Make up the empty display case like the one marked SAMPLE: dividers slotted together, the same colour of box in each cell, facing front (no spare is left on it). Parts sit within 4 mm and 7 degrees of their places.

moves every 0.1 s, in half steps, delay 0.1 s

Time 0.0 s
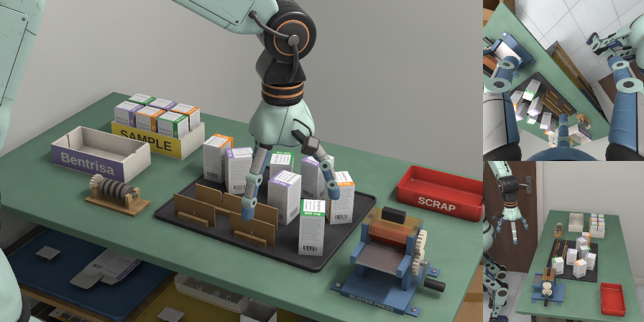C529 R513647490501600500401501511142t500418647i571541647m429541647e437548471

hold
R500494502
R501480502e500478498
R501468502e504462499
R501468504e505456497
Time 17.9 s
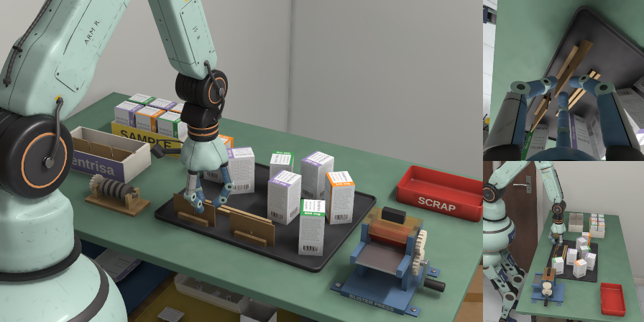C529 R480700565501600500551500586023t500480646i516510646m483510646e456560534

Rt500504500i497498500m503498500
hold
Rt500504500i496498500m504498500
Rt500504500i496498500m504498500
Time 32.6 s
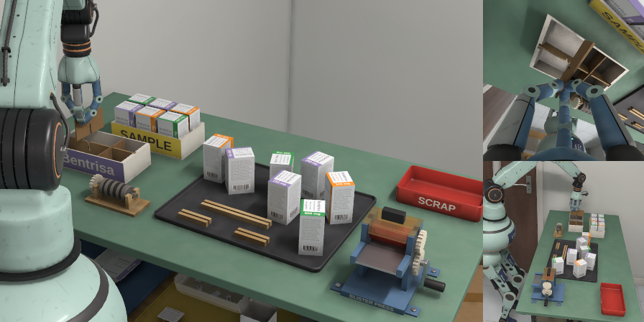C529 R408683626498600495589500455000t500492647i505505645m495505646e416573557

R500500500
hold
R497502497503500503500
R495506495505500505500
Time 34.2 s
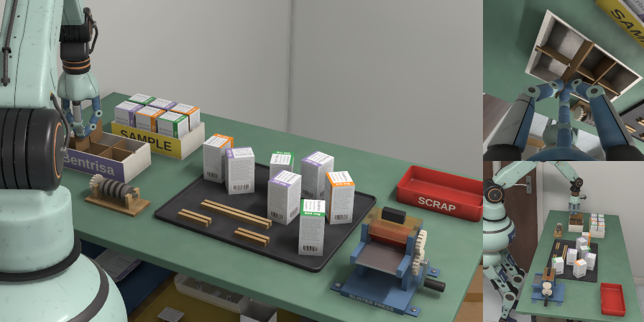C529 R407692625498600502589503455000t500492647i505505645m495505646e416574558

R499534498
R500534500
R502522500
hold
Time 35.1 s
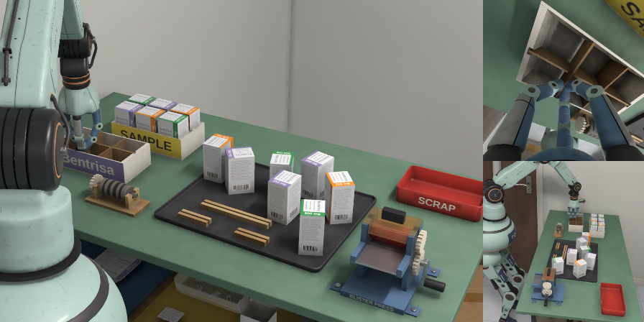C529 R407699625498600503589503455000t500492647i505505645m495505646e415577560

Ri508501502
Rt500492498i509502502m496503500
Rt500490499i506501501m500500501
Rt500493501i500501500m501498501
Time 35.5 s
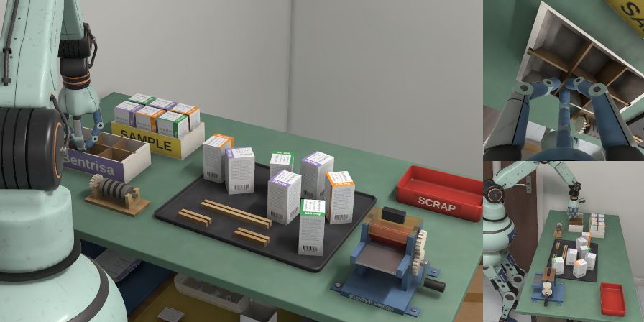C529 R407699625498600503589503455014t500483645i513506647m490508646e415577560

Rt500497502i497500500m501498501
hold
Rm500499500
Ri499499499
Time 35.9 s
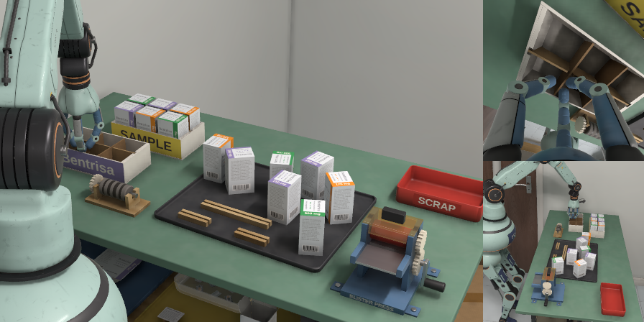C529 R407699625498600503589503455015t500479646i511506647m490506647e415577560

hold
hold
R500484500
R500464500
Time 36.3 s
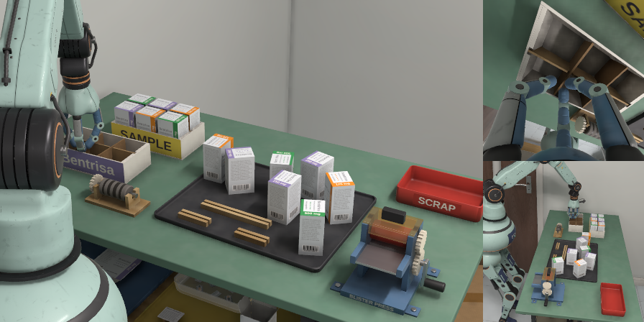C529 R407697625498600503589503455014t500479646i510506646m490506647e415576560

R507446498500498500500
R520440493500496500500
R553442487498490500500
R584450478498484500500
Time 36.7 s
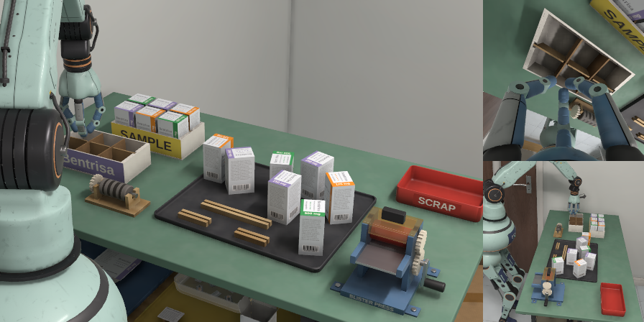C529 R412685623498600503591503459014t500479647i510506646m490506647e419569554

R604462473498480500500
R613472471499476498500
R617482470499476498500
R615488469499476498500
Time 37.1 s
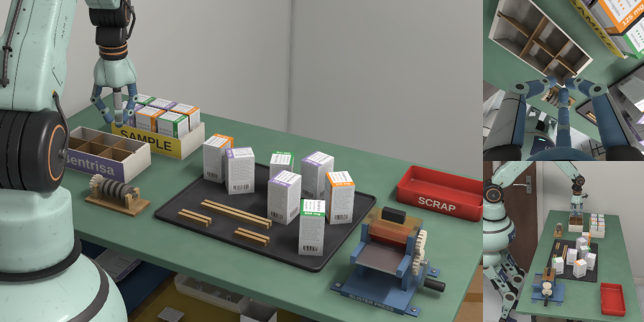C529 R436679617499600502597502474014t500479646i510506646m490506647e430562548

R618490468499476498500
R619494468499476498500
R619498468499476498500
R615502469499476498500
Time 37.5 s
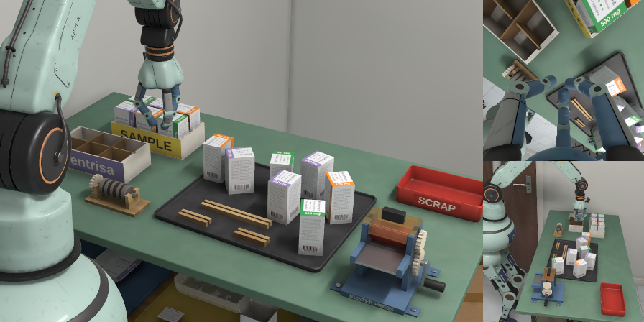C529 R461677610499600501600501492014t500479646i510506646m490506647e441561544

R615504469499476498500
R615508469500478498500
R613516471500478498500
R604522473499480498500
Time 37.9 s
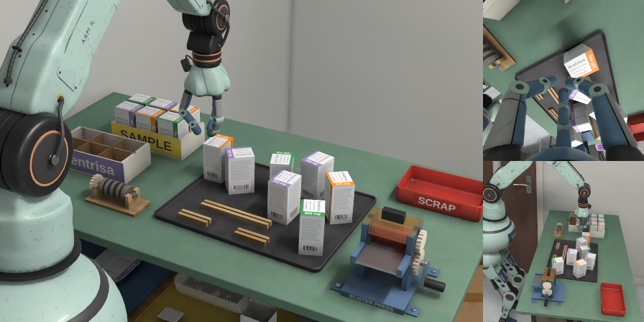C529 R486679603500600501600500510014t500479646i510506646m490506647e452564542

R573524479499486498500
R542522488499492498500
R517512496500496498500
R504504499500498500500
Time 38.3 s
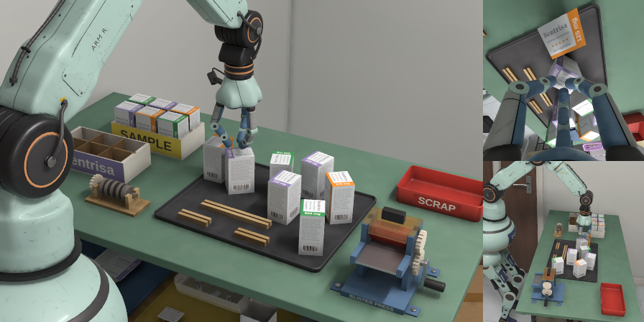C529 R497684599500600500599499517014t500479646i510506646m490506647e458568542

hold
hold
R500504500t500499500i509506500m490505500
R500508500t500487500i520512500m480511500
R498516500t500479500i525515500m474515500
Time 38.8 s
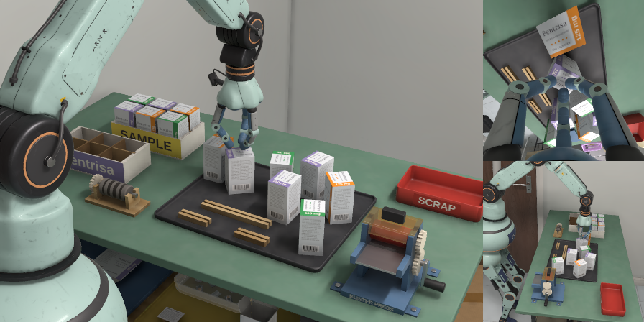C529 R497684599500600500598500517020t500478647i514508646m487508647e459569542

R496522499500502498500
R498526500
R500524500
R500516500i502501500
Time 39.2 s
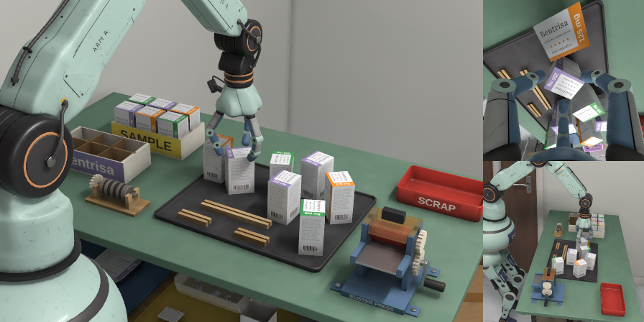C529 R497689599501600500599499516067t500458647i535521646m464521647e459571544

hold
hold
hold
Rt500512500i490494500m510494500
hold
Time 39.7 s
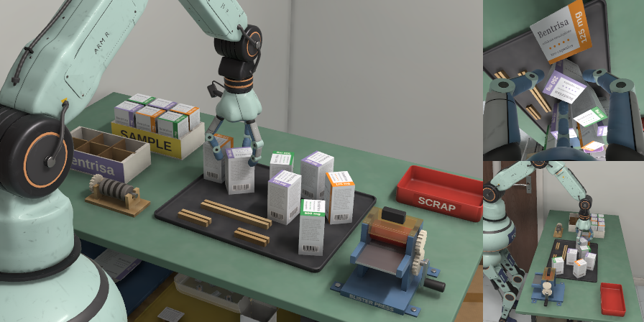C529 R497690599501600500599499516069t500458647i536521646m463521647e459571544

Rt500512500i490494500m511494500
Rt500501499i498499499m502499499
Rt500503498i494497498m506497498
Rt500507497i490494496m510494496
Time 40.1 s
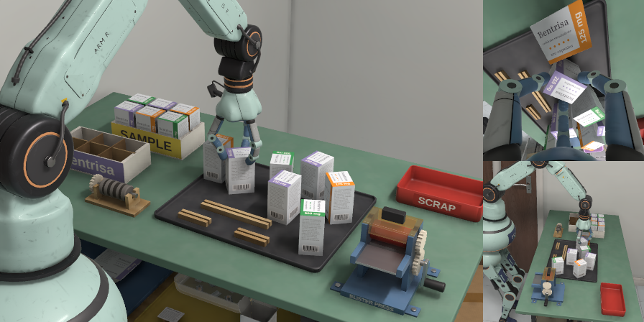C529 R497690599501600500599499516052t500467647i530517647m470517647e459571544

R500490500
R500472502
R500444502m509495497
R500412500
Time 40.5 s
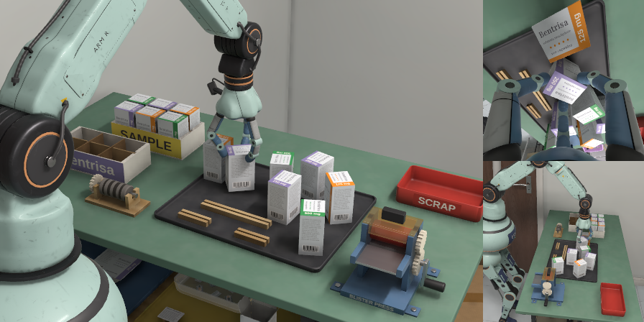C529 R497686599501600500599499516050t500468646i529516646m471516646e458568542

R500390500500498500500
R498384501
R482396508500484500500
R458418518498462500500
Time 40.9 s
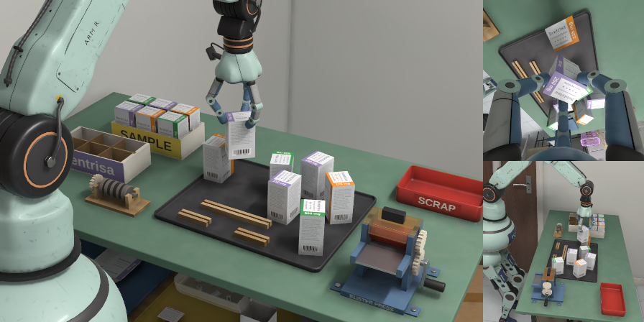C529 R496663599502600501598498519050t500468646i529516646m471516646e452558535

R435438529499442498500
R417460535499426498500
R408476536499418496500
R406488538499416496500
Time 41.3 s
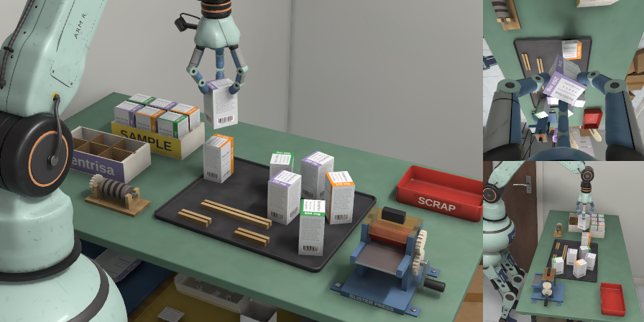C529 R481651606503600501579497561050t500468646i529516646m471516646e443554534

R406496538497416495500
R408502536497418495500
R406506538497418497500
R406510538495416497500
